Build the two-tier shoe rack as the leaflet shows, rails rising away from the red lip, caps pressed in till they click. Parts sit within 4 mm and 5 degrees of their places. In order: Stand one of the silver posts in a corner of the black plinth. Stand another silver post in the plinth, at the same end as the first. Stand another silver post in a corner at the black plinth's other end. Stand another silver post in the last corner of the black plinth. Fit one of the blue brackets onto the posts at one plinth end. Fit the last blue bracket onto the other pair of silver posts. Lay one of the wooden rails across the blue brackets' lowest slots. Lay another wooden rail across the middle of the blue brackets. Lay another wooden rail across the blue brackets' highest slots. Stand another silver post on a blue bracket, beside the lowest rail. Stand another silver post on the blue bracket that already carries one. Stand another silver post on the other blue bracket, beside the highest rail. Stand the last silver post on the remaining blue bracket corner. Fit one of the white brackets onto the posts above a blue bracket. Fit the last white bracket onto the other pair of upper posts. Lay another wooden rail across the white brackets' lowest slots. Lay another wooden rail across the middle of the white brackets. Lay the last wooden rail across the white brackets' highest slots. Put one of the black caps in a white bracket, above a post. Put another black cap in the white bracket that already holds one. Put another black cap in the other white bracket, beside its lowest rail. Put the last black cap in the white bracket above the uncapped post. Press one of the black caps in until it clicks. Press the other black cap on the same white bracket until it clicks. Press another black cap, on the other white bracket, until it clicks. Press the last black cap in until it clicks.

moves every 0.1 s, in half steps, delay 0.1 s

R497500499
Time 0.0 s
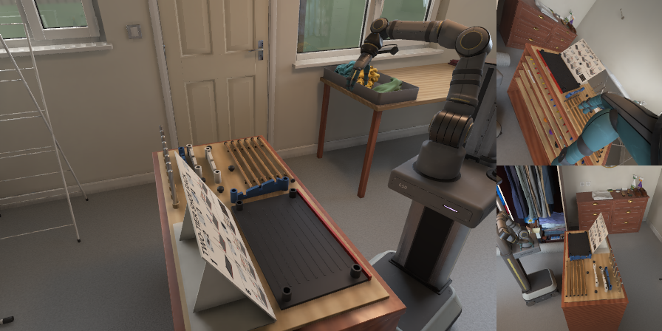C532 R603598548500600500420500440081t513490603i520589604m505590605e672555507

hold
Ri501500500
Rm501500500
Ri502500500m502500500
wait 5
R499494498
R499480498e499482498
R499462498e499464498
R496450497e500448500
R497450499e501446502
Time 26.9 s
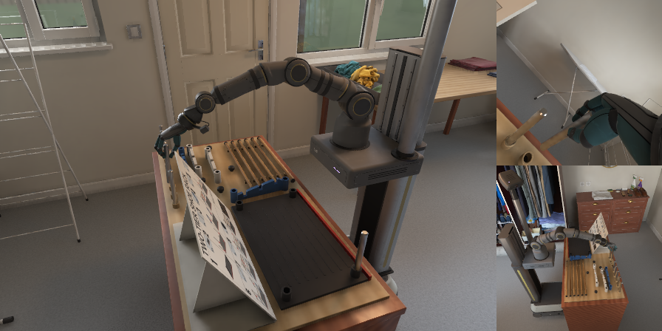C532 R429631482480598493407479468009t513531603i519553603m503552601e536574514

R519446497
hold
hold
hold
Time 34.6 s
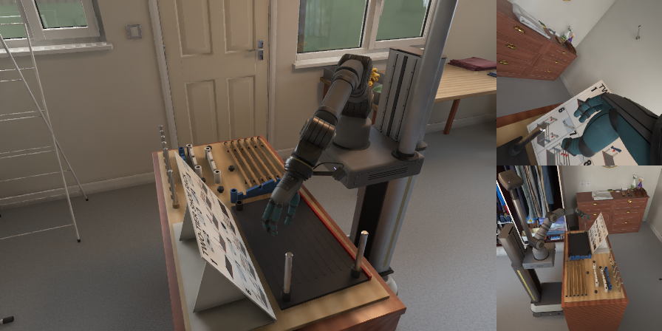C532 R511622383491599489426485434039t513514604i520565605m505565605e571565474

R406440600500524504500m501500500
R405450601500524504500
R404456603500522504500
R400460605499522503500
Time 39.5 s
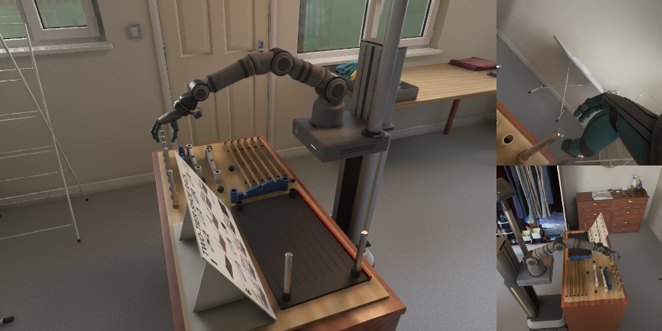C532 R421634509480598494407480470038t512514604i520565605m506565605e525575548

R499584498t500500501
R500562500t500500501
R500536500t500499500
hold
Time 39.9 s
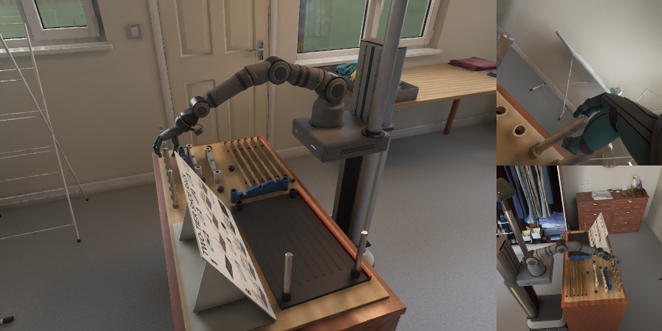C532 R420648509480598494406479471035t512516605i520563605m506563605e523582546

hold
hold
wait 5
Rt500505501i498498501m498498501
Rt500508499i499495499m498495498
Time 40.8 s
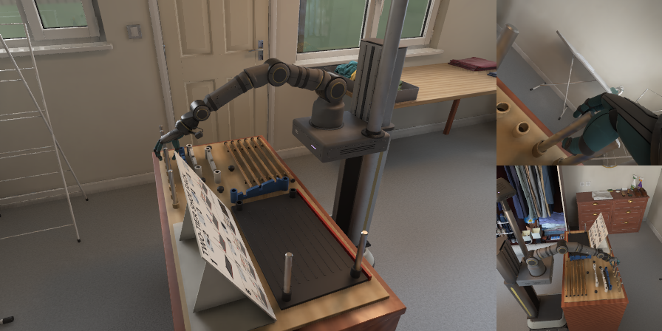C532 R420650509480598494406479471035t512515605i520563605m506563605e523583546

R501500502t501509499i500495499m498495498
Rt501509499i500495499m499495498
Rt501508499i500495499m500495498
Rt501508498i500495498m500495498
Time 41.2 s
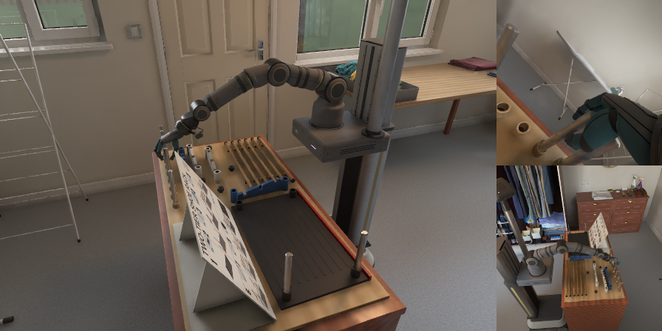C532 R420651509480598494406479471021t513524604i519558604m503558603e523583546

R500498500t501509498i500495499m500495498
Rt501508498i499495499m500495498
Rt501508498m500495498
Rt500508498i499495498m500495498
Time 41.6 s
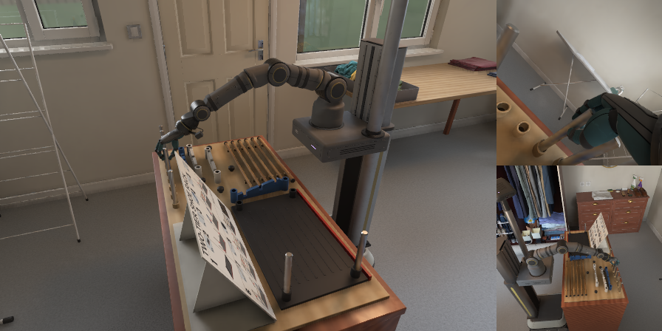C532 R420651509480598494406479471010t514531603i519555604m503552601e523583546

Rt500509497m500495498
Rm501496498
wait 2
R501492502
R501484502
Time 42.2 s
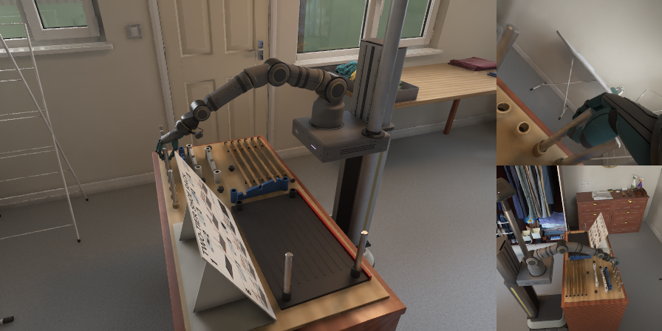C532 R420651509480598494406480471008t514531603i519555604m504549600e523583546

R501466502
R502448499
R515422490
R537406475i499496499
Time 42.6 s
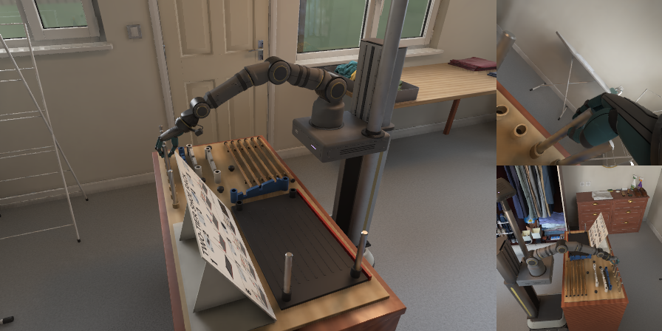C532 R420647509480598494406479471008t514531603i519555604m504549600e523581546

R567408456
R594426438
R610448425m500498499
R618464419
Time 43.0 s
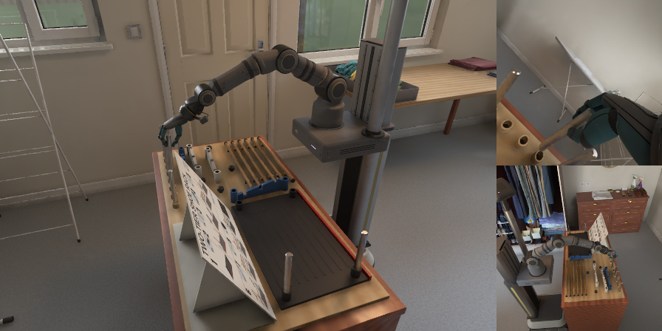C532 R428633503480598494407479471008t514531603i519555604m504549600e531569543

R622474417
R623482419
R625486418
R624492417
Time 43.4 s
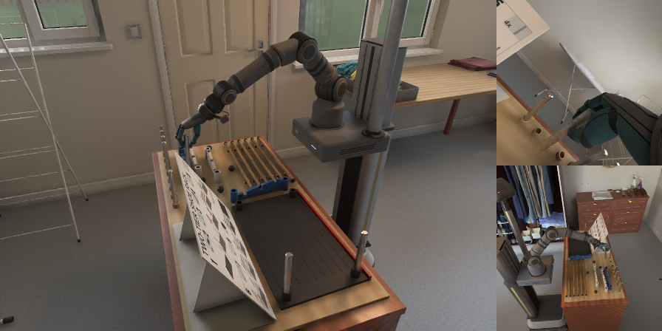C532 R447628490480598494407479471008t514531603i519555604m504549600e546559534

R624496417
R625502414
R624506417
R620512418
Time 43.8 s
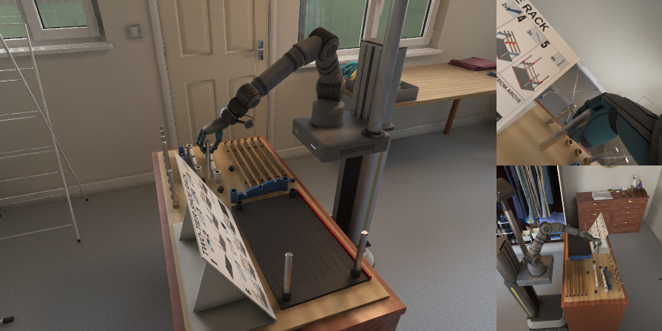C532 R466628476480598494407479471008t514531603i519555604m504549600e561556526

R604518431500498500500
R583522443
R556522464
R531520478
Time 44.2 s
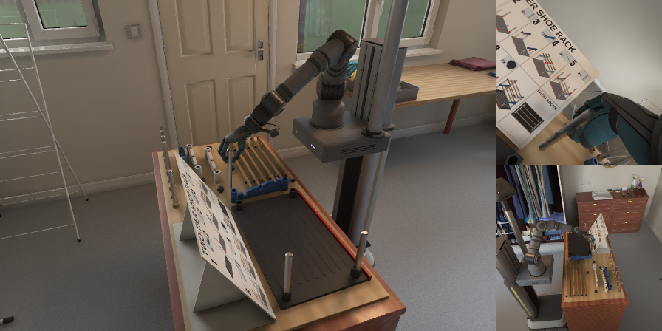C532 R484630465480598494407479471008t514531603i519555604m504549600e574557520

R513514491
hold
hold
hold
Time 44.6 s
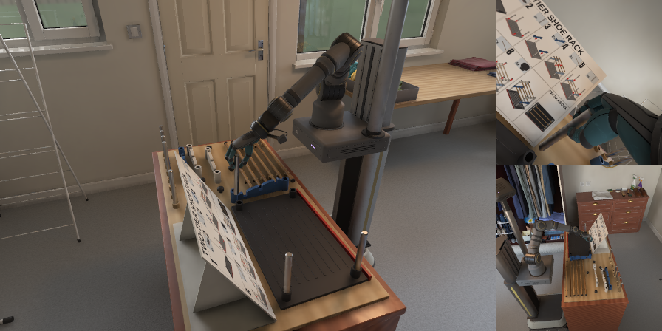C532 R488633462480598494407479471008t514531603i519555604m504549600e577559518

hold
R504518504499500494500
R505536506499500489500
R506548508498500487500
R501546506
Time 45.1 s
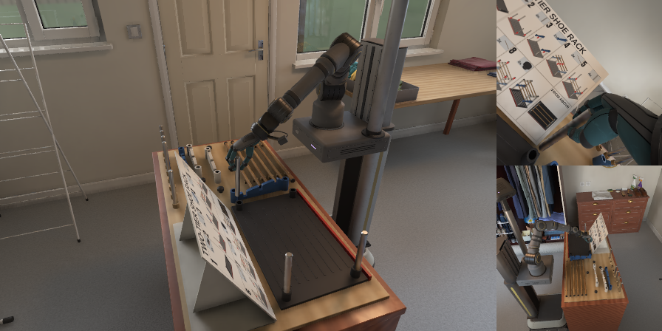C532 R489635462482598494406481470008t514531603i519555604m504549600e576559518

R500536504
R499526503
hold
R499506503
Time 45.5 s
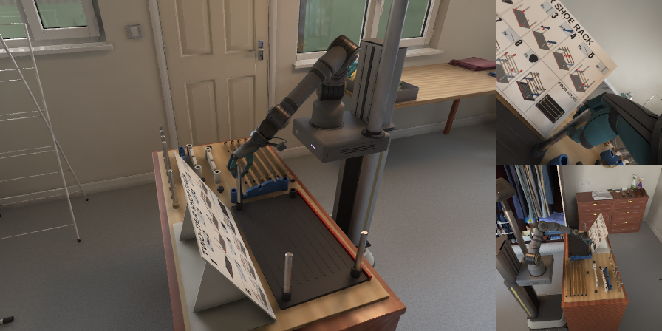C532 R489642462486599493406484470008t514531603i519555604m504549600e574561517

hold
hold
hold
R499520503
R499540503
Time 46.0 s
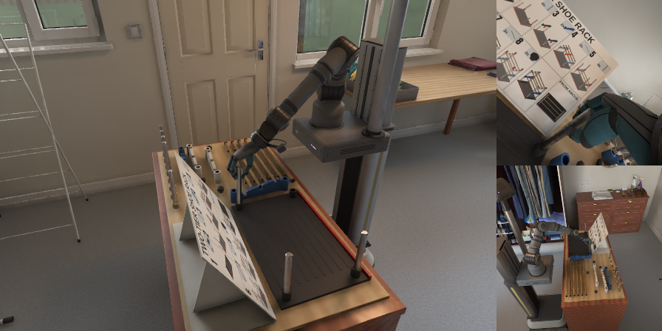C532 R489643462486599493406485471008t514531603i519555604m504549600e574562517

R499542503
hold
hold
hold
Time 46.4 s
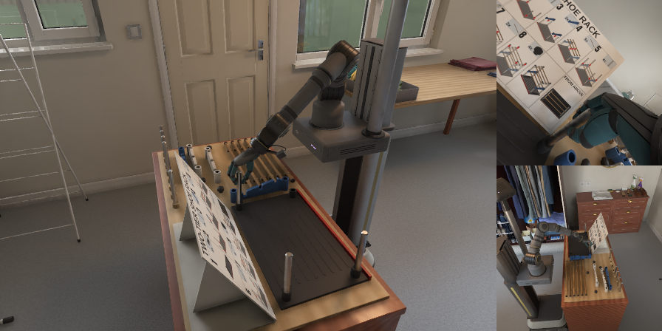C532 R489648462486599493406485471008t514531603i519555604m504549600e574564514

hold
R500498500t500506498i500497499
R500496500t500502500i500499500m500499500
R500492500t500499500i500501500m500501500
R498484501t500499500i500501500
R498466501t500498500i500502500m500502500
